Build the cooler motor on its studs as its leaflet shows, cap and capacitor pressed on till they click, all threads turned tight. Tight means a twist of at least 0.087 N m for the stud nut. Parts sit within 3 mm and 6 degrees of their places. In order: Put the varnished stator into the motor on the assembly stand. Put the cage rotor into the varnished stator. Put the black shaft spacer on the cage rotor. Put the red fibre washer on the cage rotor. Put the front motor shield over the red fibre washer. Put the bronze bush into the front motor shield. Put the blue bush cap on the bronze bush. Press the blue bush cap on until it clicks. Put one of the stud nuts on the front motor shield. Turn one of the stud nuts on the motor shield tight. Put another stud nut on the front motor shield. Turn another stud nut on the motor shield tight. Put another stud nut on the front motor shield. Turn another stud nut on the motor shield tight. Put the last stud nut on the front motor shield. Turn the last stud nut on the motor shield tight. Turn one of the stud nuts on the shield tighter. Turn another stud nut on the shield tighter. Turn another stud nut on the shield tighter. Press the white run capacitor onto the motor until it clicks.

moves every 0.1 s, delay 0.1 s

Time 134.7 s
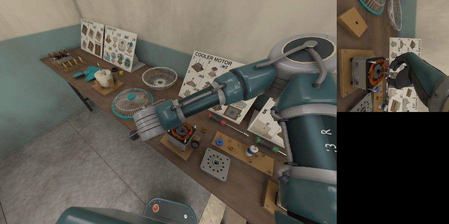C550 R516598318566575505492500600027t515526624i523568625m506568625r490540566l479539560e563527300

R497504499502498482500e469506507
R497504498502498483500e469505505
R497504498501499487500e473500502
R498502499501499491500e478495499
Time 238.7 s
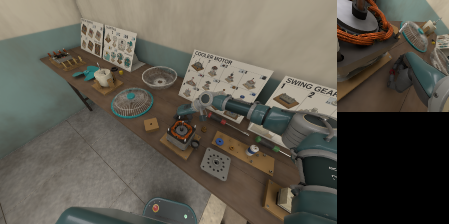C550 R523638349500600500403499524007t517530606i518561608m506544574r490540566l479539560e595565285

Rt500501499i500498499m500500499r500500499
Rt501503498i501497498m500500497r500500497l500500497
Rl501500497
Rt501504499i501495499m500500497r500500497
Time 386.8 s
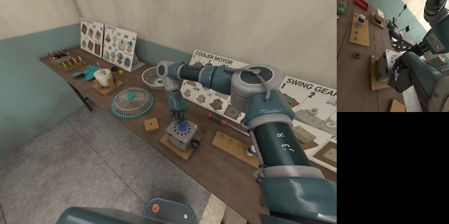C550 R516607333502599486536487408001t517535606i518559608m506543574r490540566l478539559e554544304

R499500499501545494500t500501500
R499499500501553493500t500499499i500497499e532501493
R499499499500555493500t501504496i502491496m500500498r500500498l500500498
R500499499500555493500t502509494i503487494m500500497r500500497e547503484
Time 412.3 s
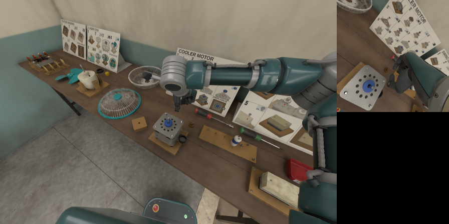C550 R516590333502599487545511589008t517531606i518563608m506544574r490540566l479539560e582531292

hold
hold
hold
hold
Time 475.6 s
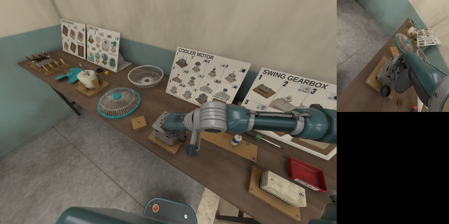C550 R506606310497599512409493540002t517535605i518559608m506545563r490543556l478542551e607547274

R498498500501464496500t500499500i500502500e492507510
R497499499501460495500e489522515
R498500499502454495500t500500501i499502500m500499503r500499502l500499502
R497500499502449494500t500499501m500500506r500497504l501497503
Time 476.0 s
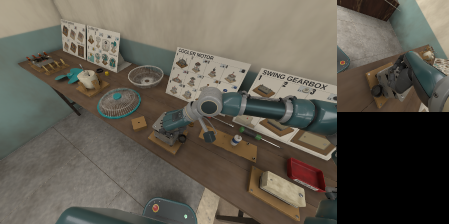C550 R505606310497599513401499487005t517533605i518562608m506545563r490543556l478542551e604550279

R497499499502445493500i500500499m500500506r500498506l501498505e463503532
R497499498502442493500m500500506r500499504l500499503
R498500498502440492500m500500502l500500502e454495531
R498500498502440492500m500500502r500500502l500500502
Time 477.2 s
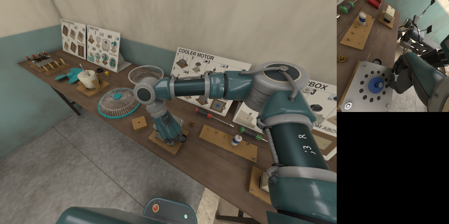C550 R505606309497599512567511426006t517532606i518563608m506544573r490540566l478539560e562541303

Rt500503500i500496500
Rt500504500
R499500499500502500500i500495500
R499500499500505500500t500502500i500498500
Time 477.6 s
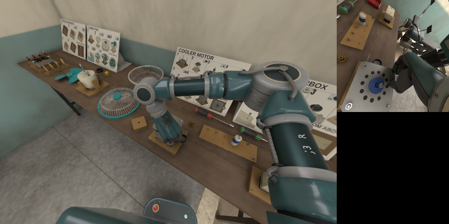C550 R505606309497599513567511426002t517534606i518560608m506543574r490540566l479539559e562541303

R499500500500514502500i500501500
R499500501499534504500t500502501i500501500e520506495
R500500501498551506500
R500499501498558507500t500503500e540507486
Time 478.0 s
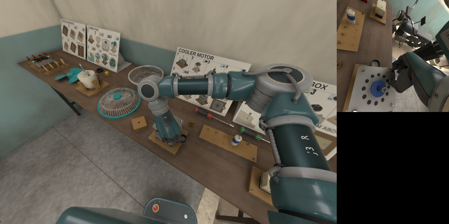C550 R505606309497599513546512412000t517537606i518560608m506543574r490540566l479539559e566542302

R500499501498559507500t501501498i501496498
R500499500498559507500t502506495i502491495m500500497r500500498l500500498e547506477
R500500500498559508500t502510493i503487493r500500497
R501500500499559508500t501511494i502487493m500500497l501500497e547500468
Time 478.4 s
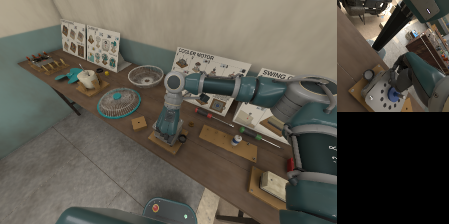C550 R505606310498599512462511408000t518538605i519559608m506543573r490540565l479539559e583545295

R501500500498557507500m500500497r500500497
R501501499498552507500m500500497r500500497l501501497e533489470
R500501500499548506500i502487492m500500497e524477474
R500501500500542505500t502511494m500500497r500500497l500500498
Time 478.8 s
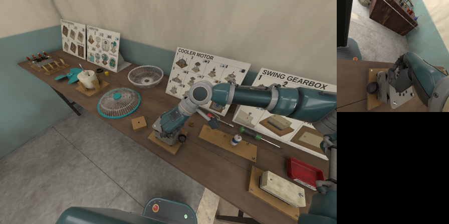C550 R505606310498599512410503457000t517538605i518559608m506543570r490540562l479539556e599543282

R500501500500535504500m500500497l500500498e507474486
R499502499499530504500
R499502499499528504500m500500497r500501498l500501498e507504493
R499502498499530504500e515537493
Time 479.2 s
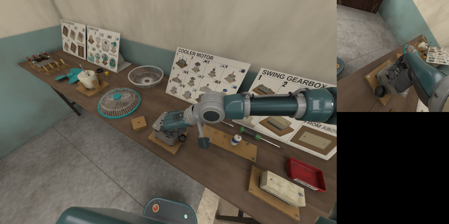C550 R506606311497599513402495519000t518538605i518559608m506543566r490540559l479540553e603532277

R499502499498536504500e512558497
R499502499499540504500m500502499r499501499l500501499
R498501500500531504500e499544503
R498501501500515502500
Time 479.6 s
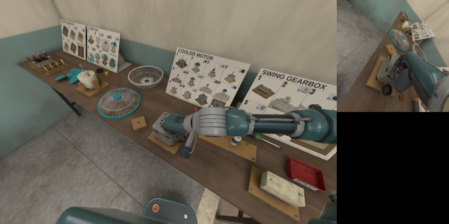C550 R506606310497599512424490564000t518538605i518558608m506544563r490541557l479541552e606550276

Rr500501499
hold
Rt501511495i502489493
R498502500500498499500t501505498i501494497
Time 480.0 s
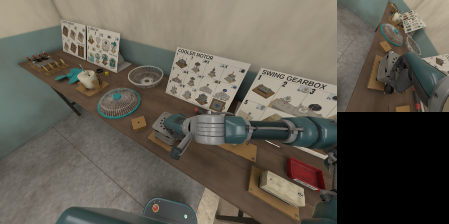C550 R506606310496599513433488573000t518537605i518558608m506545563r490542556l478542551e606556276

R498501500500494498500t500499500i501500500
R498502500501484497500i500501500
R498502499501472496500t500498500i500503500
R499501499501465495500t500498501
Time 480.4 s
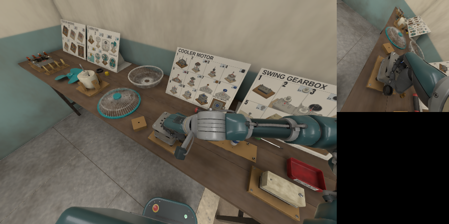C550 R505606310497599513422490561001t517535605i519558608m506545563r490542556l478542551e607554275

R499499500501464495500t500497501i499503500
R499499500501465496500t500498500e496479504
R498499500501465496500t500499500m500499505r500498503l500499501
R498499500501464496500t500499500i500501500m500499506r500498506l500498505e489498512
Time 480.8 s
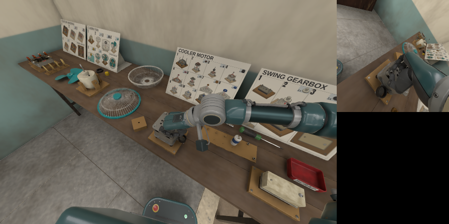C550 R506607310497599513401496514005t517533606i518561608m506545563r490542556l478542551e606546275

R498499499501459496500m500500506r500498506l500499504
R498499499502453495500m500500506r500500503l500499503
R497499498502448494500m500499505r500500502l500500502e470509528
R497500498502444493500m500500502r500500502
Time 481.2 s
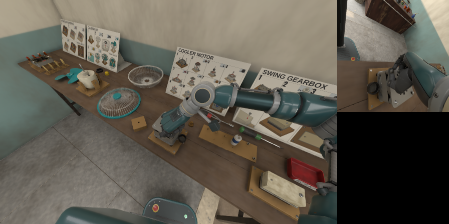C550 R505606310497599513412503453006t517532606i518562608m506544571r490540562l478540556e600547282

R497499498502441492500m500500502l501500502e456501532
R498500498502440492500r500500502
R498500498502440492500r500500502l501500502e451492526
R499501498502441492500r500500502
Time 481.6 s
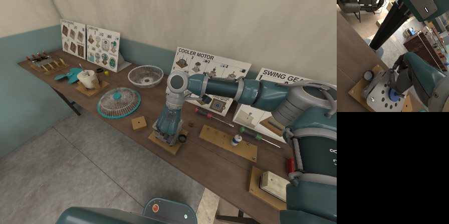C550 R505606309496599512478511403006t517532606i518562608m507544574r490540564l479540558e583548295

R499500498503441491500e458489516
R499501498503441491500e459480512
R499500498502455493500l500499501e471475506
R500500499501479496500
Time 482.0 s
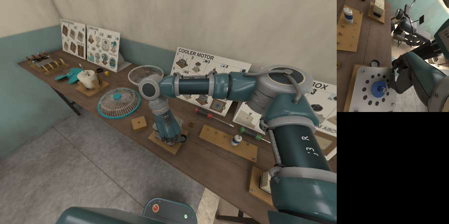C550 R505606309497599512559511420006t517532606i518562608m507544574r490540566l479540559e565543302

hold
hold
R499500499i500499500
Rt500504501i500495500
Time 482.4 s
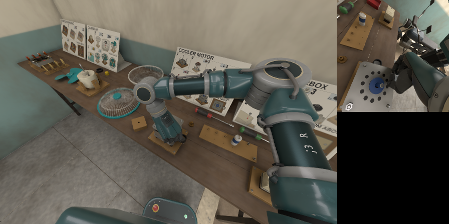C550 R505606309498599512566511426006t517532606i518562608m507544574r490540566l479539560e562539302

R499500499500501500500
R499500499500504501500t500504500i501495500
R499500500500511501500i500500499
R499499500500529503500i500500499
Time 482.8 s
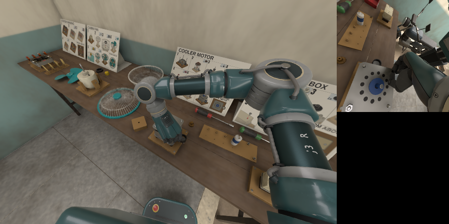C550 R505606309497599512563511423000t517536607i518559609m507544574r490540566l479539560e562539303

R499499501499548506500t500498499i500497498e530508492
R500500501498557508500t501504497i502491496m500500498r500500498l500501498
R500500501498559508500t502509494i503487493m500500497r500500497l501500497e543507483
R500500501498559507500t502511494i503486492m500500497r500500497l501501497
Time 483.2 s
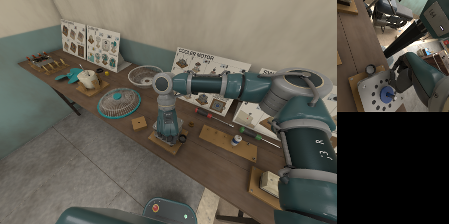C550 R505606309497599512499512401000t517536605i519558607m507544573r490540565l478539559e573543300

R500499501498559507500t502511494m500500497r500500497l501501497e546502474
R501500501498559508500i500486493m500500497r500500497
R501500501498559508500m500500497r500500497l500500498e543496467
R501500501499554507500i503486492m500500497r500500497l500500498
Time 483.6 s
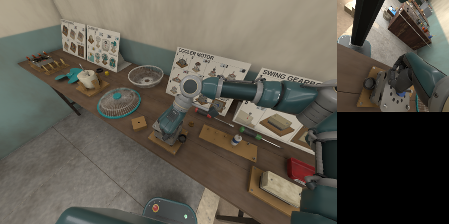C550 R505606310497599512422506437000t518537605i518557608m507544569r490540561l479540555e591544289

R501501501499548506500m500500497l500500498e524479474
R501501500499542505500t501512493m500500497r500501497l500501498
R500501500499535504500e505469486
R500502500499529504500m500501497l500501498
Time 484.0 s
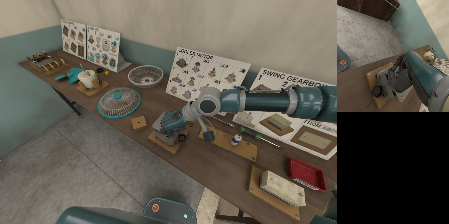C550 R505606310497599512400498494000t518537605i518557608m507544566r490540559l479540553e602536279

R500502499500526503500e503490493
R500502499500525503500r500501499l500501499e512519494
R500502498499530503500e516546496
R500502499499536504500e511562499
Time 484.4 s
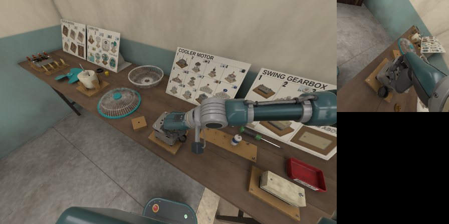C550 R506606310496599512408492538000t517537605i518557608m507545563r490541557l478542551e604532276

R500502499499538504500r499501499
R500501500500526503500
hold
Re502513498
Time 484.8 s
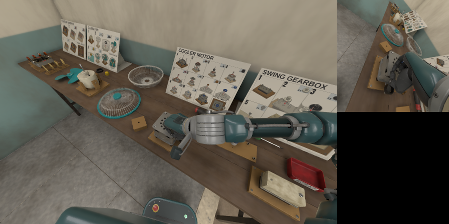C550 R506606310496599512433488573000t517537605i518557608m507545563r490542556l478542551e606550277

hold
hold
R499501500501496499500t502509496i502489493r500501500
R499501500501491498500t501504499i501496498
